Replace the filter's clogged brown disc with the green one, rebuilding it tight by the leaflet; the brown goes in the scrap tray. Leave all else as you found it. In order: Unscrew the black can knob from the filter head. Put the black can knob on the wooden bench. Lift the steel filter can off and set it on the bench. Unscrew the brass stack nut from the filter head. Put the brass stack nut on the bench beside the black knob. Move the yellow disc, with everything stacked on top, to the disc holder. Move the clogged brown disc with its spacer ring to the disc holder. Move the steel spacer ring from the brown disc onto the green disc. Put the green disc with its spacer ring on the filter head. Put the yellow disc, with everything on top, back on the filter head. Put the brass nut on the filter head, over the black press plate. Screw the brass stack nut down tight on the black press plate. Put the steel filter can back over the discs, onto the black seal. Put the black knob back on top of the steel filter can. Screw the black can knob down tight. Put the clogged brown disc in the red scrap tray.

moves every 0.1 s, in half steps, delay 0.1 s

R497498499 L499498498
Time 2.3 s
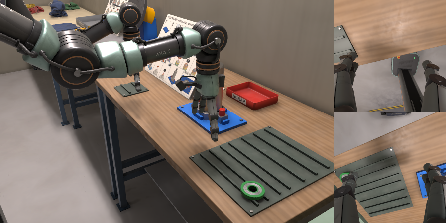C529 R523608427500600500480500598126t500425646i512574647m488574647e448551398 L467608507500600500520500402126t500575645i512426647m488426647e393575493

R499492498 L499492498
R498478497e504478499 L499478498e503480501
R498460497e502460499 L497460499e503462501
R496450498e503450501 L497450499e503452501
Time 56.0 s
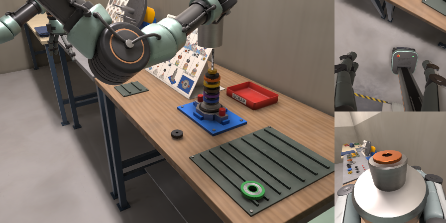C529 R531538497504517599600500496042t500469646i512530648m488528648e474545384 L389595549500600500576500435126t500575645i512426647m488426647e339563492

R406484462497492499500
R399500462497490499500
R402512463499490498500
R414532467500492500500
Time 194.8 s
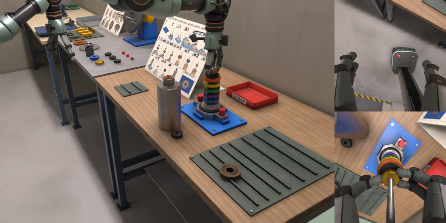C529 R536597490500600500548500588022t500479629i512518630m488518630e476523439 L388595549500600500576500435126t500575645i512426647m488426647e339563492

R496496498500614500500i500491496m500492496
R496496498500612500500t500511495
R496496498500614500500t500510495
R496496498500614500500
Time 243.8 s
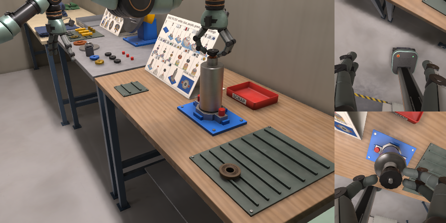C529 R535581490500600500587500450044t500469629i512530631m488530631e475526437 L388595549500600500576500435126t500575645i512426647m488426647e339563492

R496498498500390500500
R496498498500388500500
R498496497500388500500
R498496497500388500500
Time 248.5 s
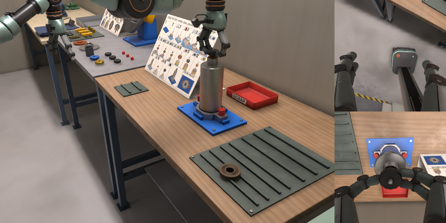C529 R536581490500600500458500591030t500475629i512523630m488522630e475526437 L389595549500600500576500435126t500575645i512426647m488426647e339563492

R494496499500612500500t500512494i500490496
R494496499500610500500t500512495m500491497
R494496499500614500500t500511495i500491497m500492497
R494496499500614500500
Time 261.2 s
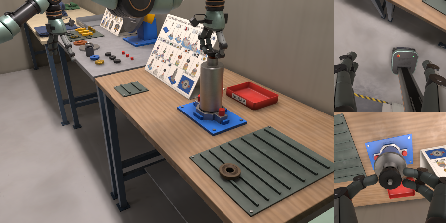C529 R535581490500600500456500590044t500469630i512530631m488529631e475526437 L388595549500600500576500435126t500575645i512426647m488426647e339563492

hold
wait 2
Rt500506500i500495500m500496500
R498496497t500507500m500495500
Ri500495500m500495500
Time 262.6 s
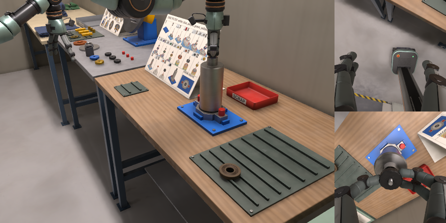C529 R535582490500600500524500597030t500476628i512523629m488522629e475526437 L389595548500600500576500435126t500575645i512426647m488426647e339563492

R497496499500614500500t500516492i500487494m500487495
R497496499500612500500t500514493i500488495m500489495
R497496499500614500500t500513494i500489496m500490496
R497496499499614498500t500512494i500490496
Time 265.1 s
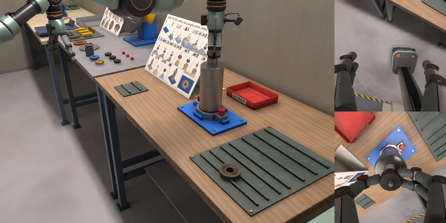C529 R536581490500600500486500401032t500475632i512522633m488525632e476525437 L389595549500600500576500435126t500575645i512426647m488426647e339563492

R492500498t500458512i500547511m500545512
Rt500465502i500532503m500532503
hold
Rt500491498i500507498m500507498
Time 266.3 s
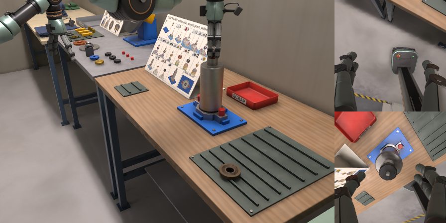C529 R536573488502600502489502401098t500441645i512556646m488555646e476527435 L388595549500600500576500435126t500575645i512426647m488426647e339563492

R499502413506462484500t500506500i500488500m500488500
R500510393505452479500t500508500i500495500m500495500
R499524385501440480500t500508500i500495500m500495500
R501538381496430483500t500501500
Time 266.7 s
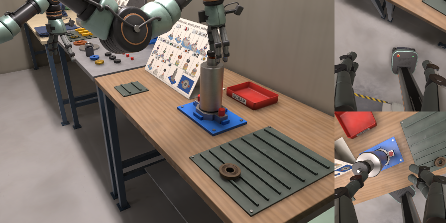C529 R536574470514599508519505402080t500448646i512545647m488544647e474542416 L388595549500600500576500435126t500575645i512426647m488426647e339563492

R502548387490420490500t500510500i500488499m500488499
R502556397485418496500t500501500i500498500m500499500
R502564404483418500500t500504500m500501500
R502566407482416502500t500503500
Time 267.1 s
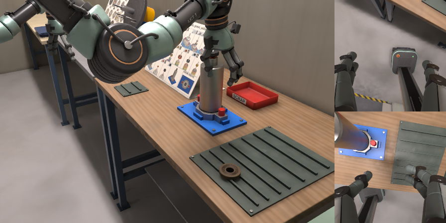C529 R536585446515598509570495429068t500454646i512539646m488538646e474546388 L388595548500600500576500435126t500575645i512426647m488426647e339563492

R501566410483414504500
R501566410485414506500
R500566408487416506500
R502566407489414505500
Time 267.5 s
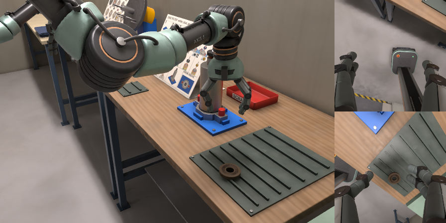C529 R537600427508600504599493485067t500457646i512541647m488541646e473542372 L388595549500600500576500435126t500575645i512426647m488426647e339563492

R503562416492420506500
R500558425493430507500
R499558445495446506500
R498562462495462503500
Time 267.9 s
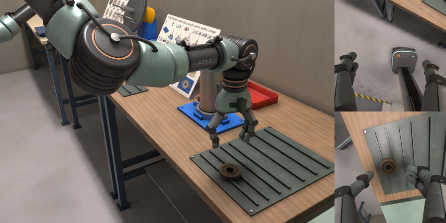C529 R538613409501600501592499538067t500457646i512541647m488541646e472540365 L388595548500600500576500435126t500575645i512426647m488426647e339563492

R498552482498480501500
R497534495
R497516499
hold
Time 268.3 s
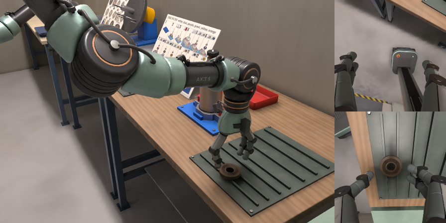C529 R538624406499600500587501550067t500457646i512541647m488541646e471543368 L389595549500600500576500435126t500575645i512426647m488426647e339563492

hold
hold
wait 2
R497498502
R498498504
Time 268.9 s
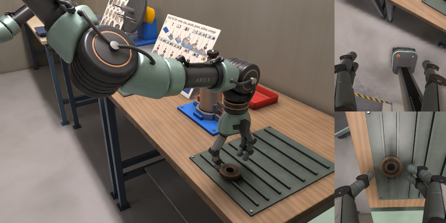C529 R538624406500600500587500550067t500457646i512541647m488541646e471543369 L389595548500600500576500435126t500575645i512426647m488426647e339563492

hold
hold
hold
R496506498t500501500i500499500
R496516498
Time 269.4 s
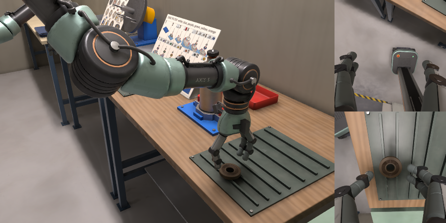C529 R538624407500600500587500550067t500457646i512541647m488541646e471543369 L389595548500600500576500435126t500575645i512426647m488426647e339563492

R497526499
R497532499
R496530501
R497522499
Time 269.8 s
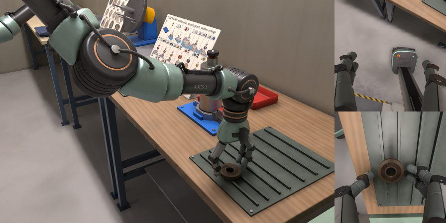C529 R537631406499600500587501550066t500458646i512541647m488541646e470545373 L389595548500600500576500435126t500575645i512426647m488426647e339563492

R497510499
hold
hold
hold
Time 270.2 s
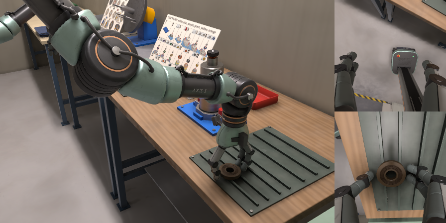C529 R537633406500600500587500550066t500458646i512541647m488541646e470546375 L389595548500600500576500435126t500575645i512426647m488426647e339563492

Rt500504500i500496500m500496500
Rt500512500i500488500m500488500
Rt500512500i500488500m500488500
Rt500511500i500489500m500488500
Rt500506498i500497499m500496499
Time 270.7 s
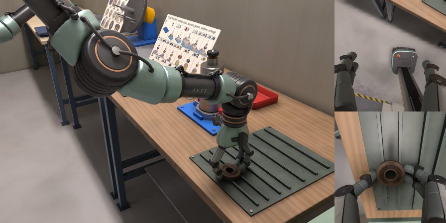C529 R537633406500600500587500550052t500465646i512533647m488534647e470546375 L389595548500600500576500435126t500575645i512426647m488426647e339563492

Rt500516495i500490497m500490497
Rt500525491i500483495m500483495
Rt500524493m500482496
R497496499t500524492i500480495m500479495
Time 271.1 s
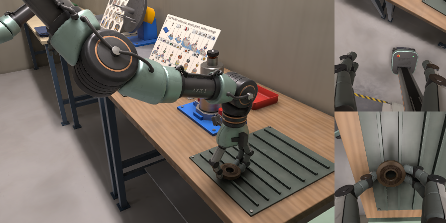C529 R537633406500600500587500550049t500467645i512533646m488534646e470546375 L389595548500600500576500435126t500575645i512426647m488426647e339563492

R497486499t500524493
R499472498
R500458500499498498500
R498448501500494500500
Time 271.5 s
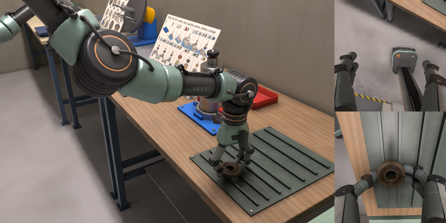C529 R537631406500600500587500550049t500468645i512533646m488534646e470545373 L389595549500600500576500435126t500575645i512426647m488426647e339563492

R496442501500482500500
R496442501500470500500
R497446502500456500500
R498450504501446502500
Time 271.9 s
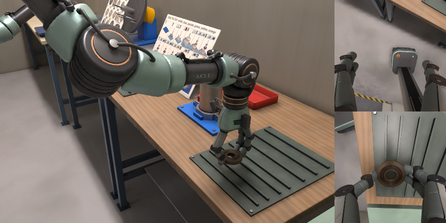C529 R537620406500600499580500560049t500468645i512533646m488534646e471542366 L389595548500600500576500435126t500575645i512426647m488426647e339563492

R498460504501442502500
R499468506500440500500
R498474504500440500500
R498478504500446500500
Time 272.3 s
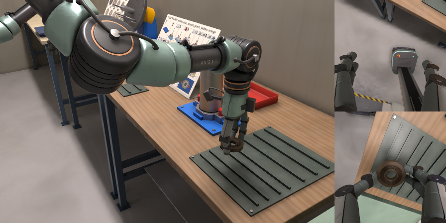C529 R538611407500600500548500588049t500468645i512533646m488534646e473538363 L389595548500600500576500435126t500575645i512426647m488426647e339563492

R498484501500460500500
R498490501500474500500
R497494499500486500500
hold
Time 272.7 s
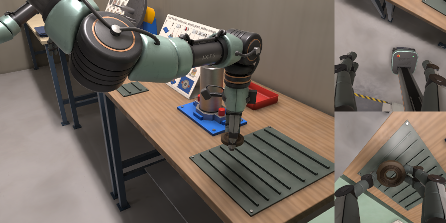C529 R538608408500600500519500598049t500468645i512533646m488534646e474537362 L389595548500600500576500435126t500575645i512426647m488426647e339563492

hold
hold
B503499502
B511496508
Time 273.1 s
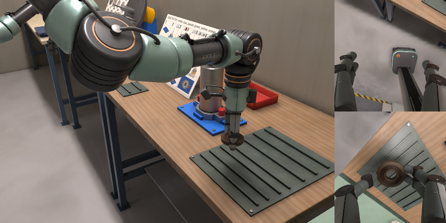C529 R538608408500600500517500599049t500468645i512533646m488534646e474537362 L389595548500600500576500435126t500575645i512426647m488426647e339563492

B523491516
B536487524
B546483530
B554481535
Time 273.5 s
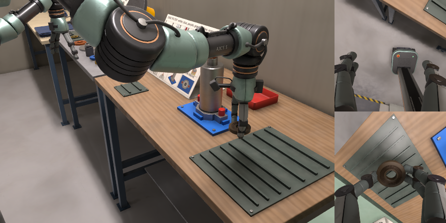C529 R547607423500600500511500599049t500468645i512533646m488534646e484537372 L391594555500600500580500440126t500575645i512426647m488426647e344563496

R503502505 B558479539
B561479541
B559479541
B555481538
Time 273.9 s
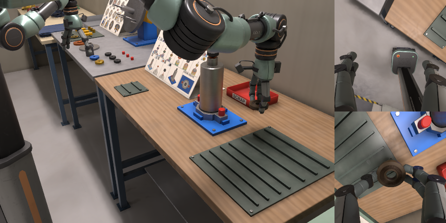C529 R570609458500600500500500600049t500468645i512533646m488534646e510537399 L399595572500600500586500449126t500575645i512426647m488426647e358563506

B549483534
B539486526
B528490519
B516494511
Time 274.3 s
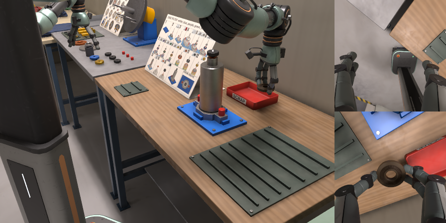C529 R583609488500600499491501600049t500468645i512533646m488534646e531537424 L402595585500600499590500457126t500575645i512426647m488426647e367563516

hold
hold
R494494495502500499500
hold
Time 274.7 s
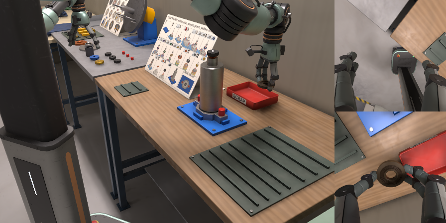C529 R583608491500600500490500599049t500468645i512533646m488534646e534536429 L402595586500600500591500458126t500575645i512426647m488426647e369563518

hold
hold
hold
hold
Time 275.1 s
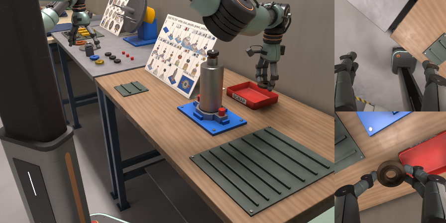C529 R584609492500600500490500599049t500468645i512533646m488534646e534537430 L403595587500600500591500458126t500575645i512426647m488426647e370563519

hold
hold
R497498509500496500500
R495502525500492500500
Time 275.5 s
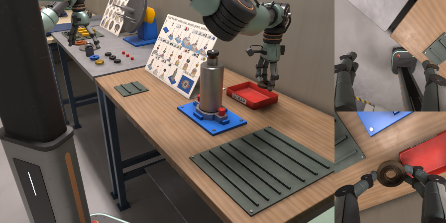C529 R584608491500600500489500599049t500468645i512533646m488534646e534537429 L402595586500600500591500458126t500575645i512426647m488426647e370563519

R493506546500484500500
R489510566500478500500
R486516582500472500500
R483522589499468498500
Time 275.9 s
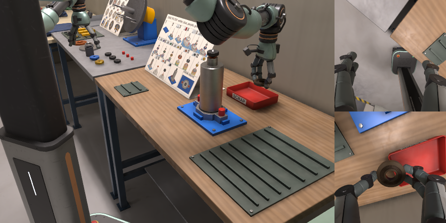C529 R583611503500600500476500597049t500468645i512533646m488534646e532542440 L402595586500600500591500458126t500575645i512426647m488426647e370563519

R484530583499470498500
R489534568502476499500
R492528544502484499500
R493518522501492497500
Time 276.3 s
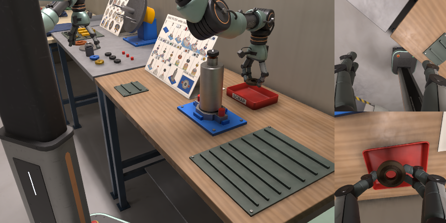C529 R580618519499600500458500591049t500468645i512533646m488534646e527545460 L402595587500600500591500458126t500575645i512426647m488426647e370563519

R496508508
hold
hold
hold
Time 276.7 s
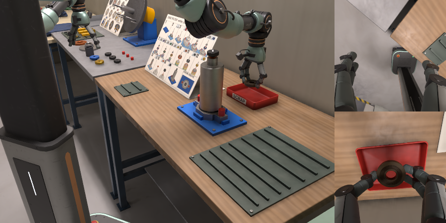C529 R580620521500600500456500590049t500468645i512533646m488534646e525545465 L402595586500600500591500458126t500575645i512426647m488426647e370563519

R497508499500496500500
R496520501500494500500
R494538502500494500500
R493550500500494500500
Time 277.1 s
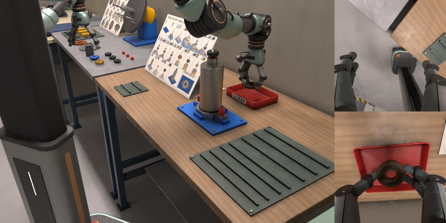C529 R580623521500600500453500588049t500468645i512533646m488534646e525545466 L402595586500600500591500458126t500575645i512426647m488426647e370563519

R494550499
R497542499
R499528498
R498518497
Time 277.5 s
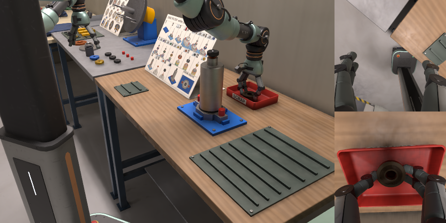C529 R579634522500600500451500587049t500468645i512533646m488534646e524543472 L402595586500600500591500458126t500575645i512426647m488426647e370563519

R496506498
hold
hold
hold
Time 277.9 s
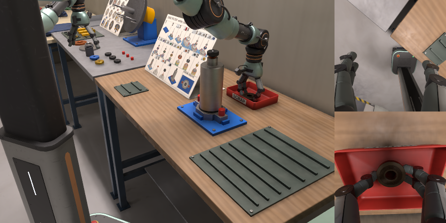C529 R579635522500600500451500587049t500467645i512532646m488533646e525542475 L402595586500600500591500458126t500575645i512426647m488426647e370563519

Rt500512497i500490498m500489498
R498504497t500501500i500500501m500500501
R498504497500498500500t500499500i500502500m500502500
Rt500498500i500503500m500503500
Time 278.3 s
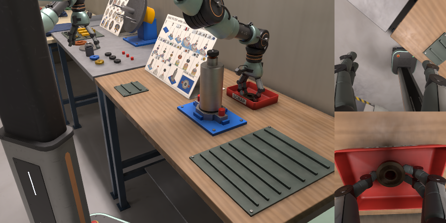C529 R579635522500600501451500587051t500465645i512533646m488534646e525542475 L402595586500600500591500458126t500575645i512426647m488426647e370563519

Rt500497500i500504500m500504500
R496502498t500493500i500507500m500507500
R496492498t500492500i500508500m500508500
R497480495498502501500t500492501i500509501m500509501
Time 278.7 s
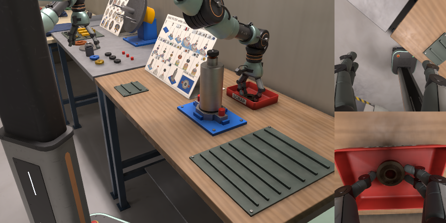C529 R579635522500600501450500587059t500461645i512537646m488538646e525542475 L402595586500600500591500458126t500575645i512426647m488426647e370563519

R498454497t500497500i500504500m500503500
R495434496t500501500i500500501m500499500
R489422491i500498500
R481416484m500498500
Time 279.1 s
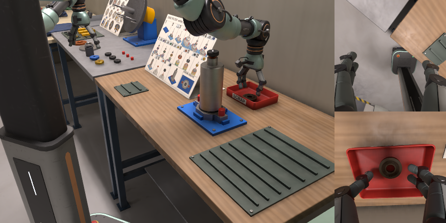C529 R579625522500600500451500587068t500457645i512542647m488542646e524545468 L402595586500600500591500458126t500575645i512426647m488426647e370563519

R465420473
R452424465
R447436461
R452446465
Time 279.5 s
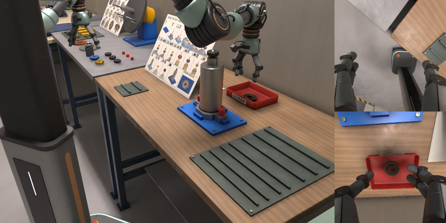C529 R571609516501600500451500587066t500458645i512541647m488541646e525548453 L402595586500600500591500458126t500575645i512426647m488426647e370563519

R463462474
R478476486
R490488492
hold
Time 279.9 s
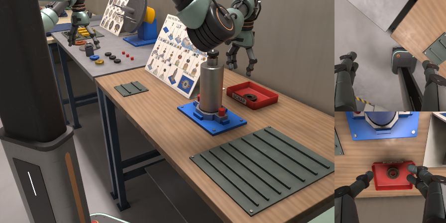C529 R565602512500600500451500587066t500458645i512541647m488541646e526547442 L402595586500600500591500458126t500575645i512426647m488426647e370563519

hold
hold
hold
hold
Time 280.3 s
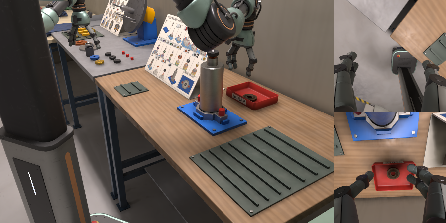C529 R565602511500600500451500587066t500458645i512541647m488541646e526547442 L402595586500600500591500458126t500575645i512426647m488426647e370563519

hold
hold
hold
hold
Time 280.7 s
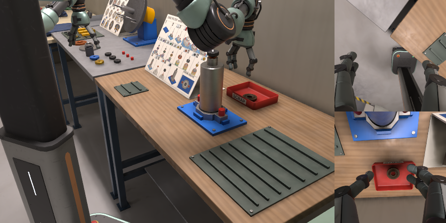C529 R565602511500600500451500587066t500458645i512541647m488541646e526547442 L402595586500600500591500458126t500575645i512426647m488426647e370563519

hold
hold
hold
hold
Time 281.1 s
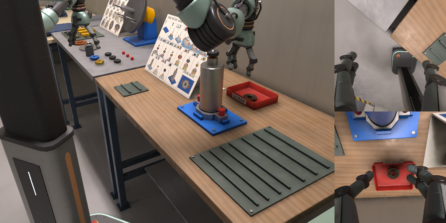C529 R565602511500600500451500587066t500458645i512541647m488541646e526547442 L402595586500600500591500458126t500575645i512426647m488426647e370563519

done
